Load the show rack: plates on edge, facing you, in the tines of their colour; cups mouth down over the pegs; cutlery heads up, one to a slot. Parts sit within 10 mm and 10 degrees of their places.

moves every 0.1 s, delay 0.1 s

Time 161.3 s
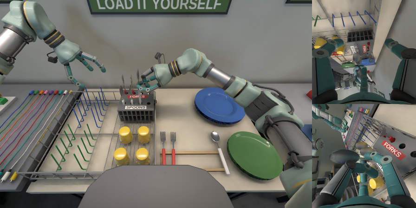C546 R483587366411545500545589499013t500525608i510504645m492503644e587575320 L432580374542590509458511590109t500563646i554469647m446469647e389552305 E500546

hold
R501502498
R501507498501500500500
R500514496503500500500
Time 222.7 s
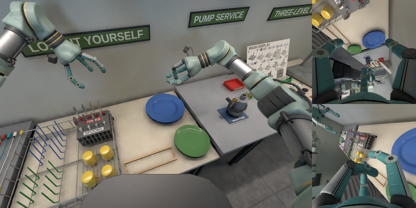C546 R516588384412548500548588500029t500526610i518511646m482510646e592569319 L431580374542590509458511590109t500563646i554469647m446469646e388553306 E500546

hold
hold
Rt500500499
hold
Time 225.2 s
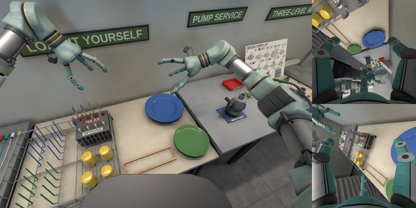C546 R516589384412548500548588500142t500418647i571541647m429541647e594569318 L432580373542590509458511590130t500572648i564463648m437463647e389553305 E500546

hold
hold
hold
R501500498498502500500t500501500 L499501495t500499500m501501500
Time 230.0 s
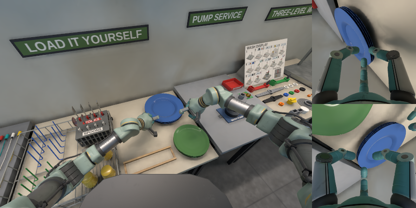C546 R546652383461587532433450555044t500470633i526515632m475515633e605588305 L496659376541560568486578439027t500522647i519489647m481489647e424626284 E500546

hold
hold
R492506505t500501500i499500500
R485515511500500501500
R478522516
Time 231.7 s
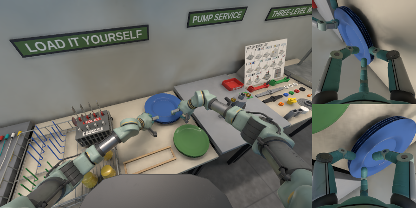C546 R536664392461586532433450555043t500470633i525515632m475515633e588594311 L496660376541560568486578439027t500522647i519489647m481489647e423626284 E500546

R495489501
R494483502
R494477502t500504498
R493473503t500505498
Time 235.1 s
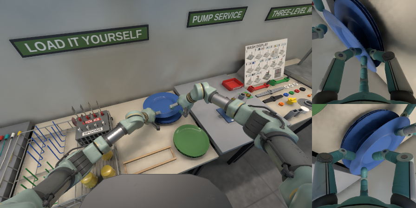C546 R533654393461586532433449555043t500471633i525515632m475515633e589589313 L500660386540562568485577438011t500514647i512493647m488493647e430622292 E500546

Lt500500499i495503500m506504500
Lt500500499i495504499m506505499
R500497498 Li494504499m506505498
R503498496 Lt500486494i486509490m515510489
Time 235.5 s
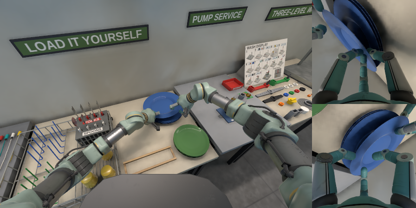C546 R533654393461586532433449555043t500470633i525515632m475515633e589589313 L500661386540562568485577438006t500514647i507495647m493494648e430622292 E500546

R507498492 Lt500475486i474516477m527517476
R515496486 L499497498t500467477i466521464m535522463
R522494480t500501500 L500495498i467518467
R529492474t500499501 L500490499m533520466
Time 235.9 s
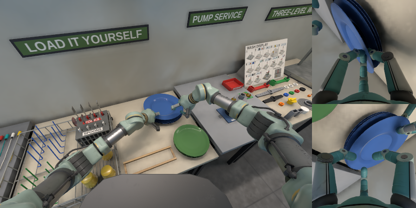C546 R536654391461586532433449555042t500472632i525515632m475515633e592589312 L500661385540561568485578439000t500512647i505498645m496496646e430622291 E500546

R532491472 L500487499t500468478m532520466
R525492477 L501477501498501502500
Rt500499500 L501468502496501505500
L502457503494501509500
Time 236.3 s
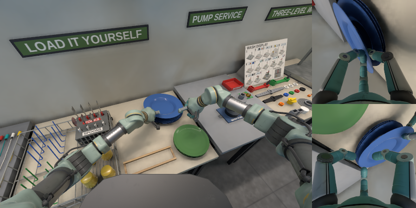C546 R545652384461586532433449555042t500471633i525515632m475515633e604588306 L500657386540562568484577438000t500512647i505498645m496496646e429622292 E500546

L502451504493501511500
L502447504492501512500
L503445504492501512500e512463536
L503443504491501512500
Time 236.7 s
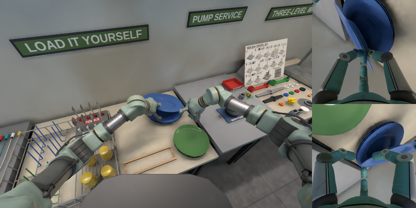C546 R546652383461586532433450555043t500471633i525515632m475515633e605588304 L500642387533571562476570433000t500510646i505498645m496496646e431615300 E500546

L503442504491501511500t500471479
L502438504489501510500
L501434504487501509500
L501430504486501508500t500472480
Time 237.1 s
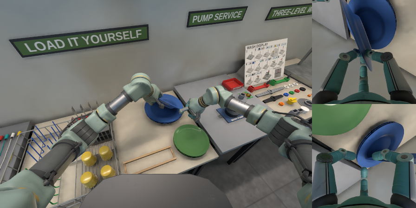C546 R546652383461586532433450555043t500471633i525515632m475515633e605588304 L501625388524581554467559426000t500509645i505498645m496496646e435602311 E500546

L501427503485500507500
L502426502486500506500
L498425502488502506500t500473481m532521466
L481428499491510507500
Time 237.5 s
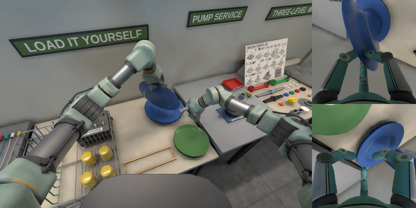C546 R546652383461586532433450555043t500471633i525515632m475515633e605588304 L502603390518590539463543418000t500509645i505497646m496496646e443581321 E500546

L461433496495520508500
L441441493497527509500
L429447490498532509500
L424453489497535510500
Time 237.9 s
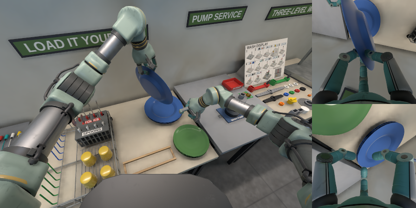C546 R545652383461586532433449555043t500471633i525515632m475515633e605588304 L489583389516594529443533425000t500509645i505497645m496496646e440563325 E500546

Re496501502 L423456487497537511500e456462493
L423459486497538512500e455456489
L422461484497539512500e455452486
L421463483497540512500t500474482m532521465e457451482
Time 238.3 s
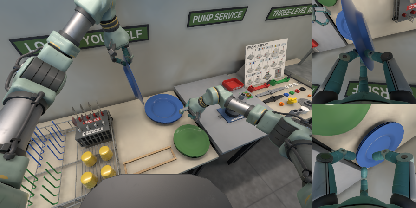C546 R546652383461586532433450555043t500471633i525515632m475515633e606588304 L465570385514597520414522454000t500509645i505497645m496496646e425551323 E500546

L420466482496541512500i467518467m532521466e463452480
L419469481496542512500e467456478
L418472480496542512500e470459476
L419475479496542512500e473464476
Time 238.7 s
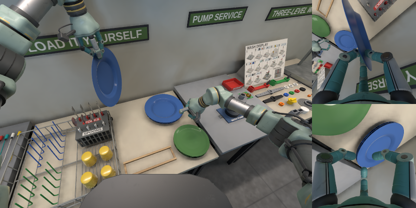C546 R546652383461586532433450555043t500471633i525515632m475515633e606588304 L440561380508599510400508497000t500509645i506498645m496496646e411536317 E500546

L418479477495542512500e475470475
L419483476495541511500e476477476
L418487475495541511500e475482475
L418493473495540510500e473487474
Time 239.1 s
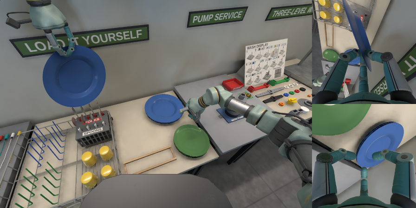C546 R546652383461586532433450555043t500471633i525515632m475515633e606588304 L413555373498600504409497542000t500509645i506498645m496496645e400525308 E500546

L419498472496539510500e470496475
L420506471496538510500e467506474
L422513471496537509500e466517474
L425522471496534509500e465527474
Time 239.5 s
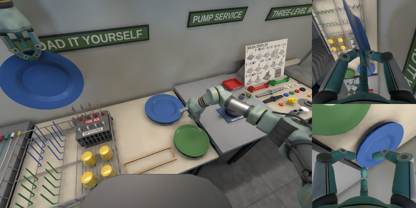C546 R546652383461586532433450555043t500471633i525515632m475515633e606588304 L389555365490599502432492573000t500509645i506498645m496496645e389523298 E500546

L429531472497531508500e465537475
L438543475498523507500e468543476
L449550478e473543478
L468539484500506503500e482531483
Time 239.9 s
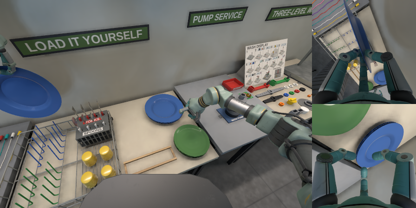C546 R546651383461586532433450555043t500471633i525515632m475515633e606588305 L363568356482598503463490593000t500509645i506498645m497496645e377533289 E500546

L484520491
hold
hold
L503496498
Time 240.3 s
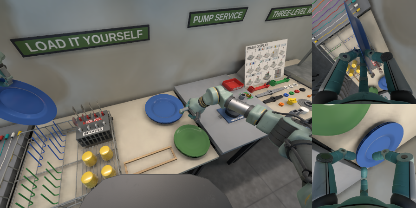C546 R546652383461586532433450555043t500471633i525515632m475515633e607588304 L357577354480598504467490594000t500509645i506498645m496496645e372541284 E500546

hold
hold
hold
hold
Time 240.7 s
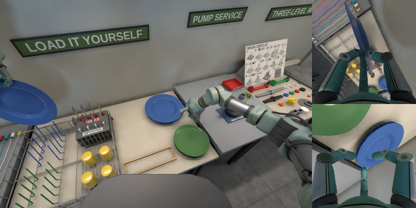C546 R546652383461586532433450555043t500471633i525515632m475515633e606588304 L357577354480598504467490594000t500509645i506498645m497496645e372541284 E500546

R502499498 L503495498
R503499498 L505495498
hold
L504495498
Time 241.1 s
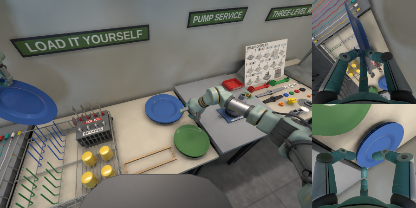C546 R546652383461586532433450555043t500471633i525515632m475515633e606588304 L357577354480598504467490594000t500509645i506498645m497496645e372541284 E500546

hold
hold
hold
L501500500500495501500
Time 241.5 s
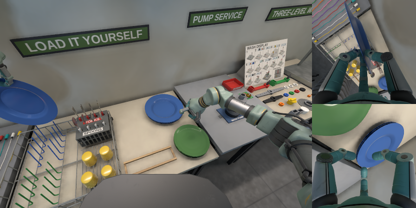C546 R547652383461586532433450555043t500471633i525515632m475515633e606588304 L357576354480598504467490594000t500509645i506498645m497496645e372541284 E500546

L501505503500490501500
L500509506500486501500
L500512507500485502500
L501519504499488501500
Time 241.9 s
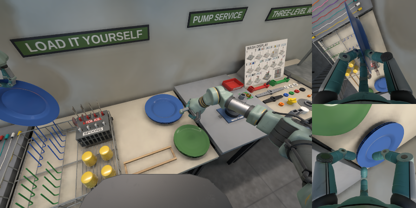C546 R547652383461586532433450555043t500471633i525515632m475515633e606588304 L357579355480598501457490590000t500509645i506498645m497496645e373541286 E500546

L502527501498492501500
L502534498497496500500
L502537497496499500500
L503538497496500500500
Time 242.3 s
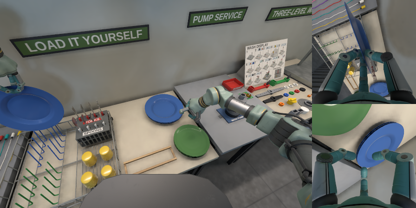C546 R546652383461586532433450555043t500471633i525515632m475515633e606588304 L357589356479598497449492586000t500509645i506498645m497496645e374544288 E500546

L503538497496500499500
L503537497496500499500
L503536496496500499500
L503531497496500500500
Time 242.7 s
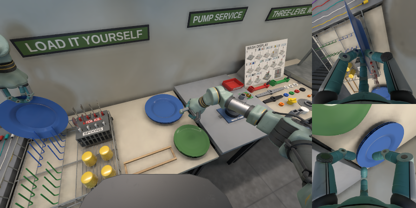C546 R547652383461586532433450555043t500471633i525515632m475515633e606588304 L357601355481598493449496586000t500509645i506498645m497496645e375551289 E500546

L503526498497500500500
L502520499497500500500
L502516499
L502510499
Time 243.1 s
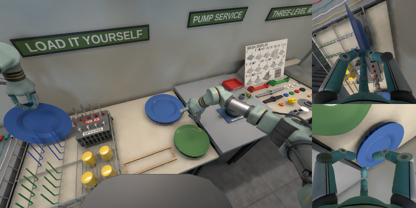C546 R547652383461586532433450555043t500471633i525515632m475515633e606588304 L358612355482598488449501586000t500509645i506498645m497496645e376556291 E500546

hold
hold
hold
hold
L501498499500500500500t500479487i473514477m526516477
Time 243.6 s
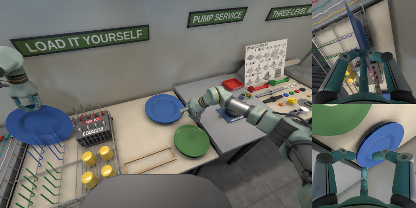C546 R547652383461586532433450555043t500471633i525515632m475515633e606588304 L358615355482598488449501586000t500509645i506498645m497496645e377557292 E500546

Lt500493496i490505494m510506494
Lt500501500i501500500m499500500
Lt500502500i502499500m498499500
Lt500502499i502498499m498499499
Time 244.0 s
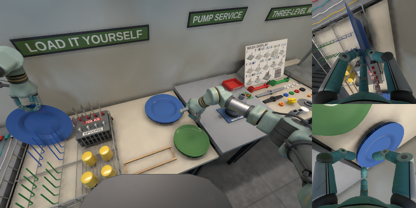C546 R546652383461586532433450555043t500471633i525515632m475515633e606588304 L357615356482598488449502586001t500511646i507498646m496495646e377557292 E500546

Lt500503499i503498499m497499499
Lt500511500i510493501m489494500
Lt500512500m488495501
Lt500507500i507494501
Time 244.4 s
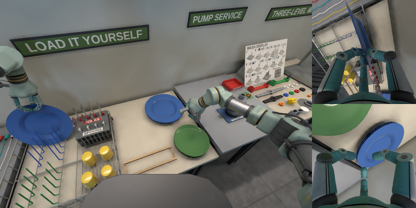C546 R546652383461586532433450555043t500471633i525515632m475515633e606588304 L357615356482598487449501586012t500517646i511495645m491493645e377557292 E500546

Lt500500501
hold
Li501499500
L501496499t500499500
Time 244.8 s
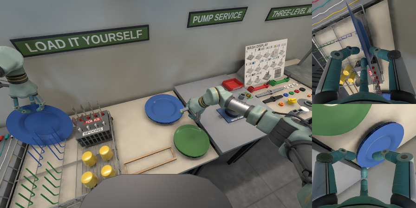C546 R546652383461586532433450555043t500471633i525515632m475515633e606588304 L357615356482598487449502586028t500523647i518489646m482489646e377557292 E500546

L501487501
L500477502
L500465502
L504459501500499499500
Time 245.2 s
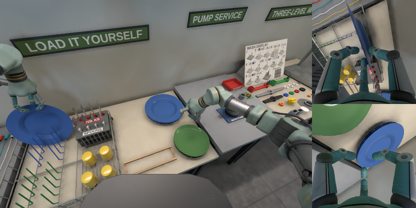C546 R546652383461586532433450555043t500471633i525515632m475515633e606588304 L357613356482598487449502586028t500522647i519489646m482489647e377556293 E500546

L524466502500490497500
R500500500e496501502 L547479503500480494500e512484514
R494509505e486504508 L566494504500472494500e514488515
R487518512 L575503503499466496500
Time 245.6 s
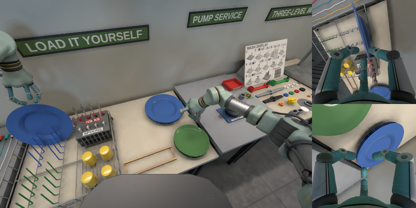C546 R546652383461586532433450555043t500471633i525515632m475515633e606588305 L363602357486598486442503581028t500522647i519489646m482489647e379550295 E500546

R482526517 L576509502499463499500
R480529518500501499500 L575511501500460501500
R485527513 L573512500501459503500
R490523507 L571512499502458505500
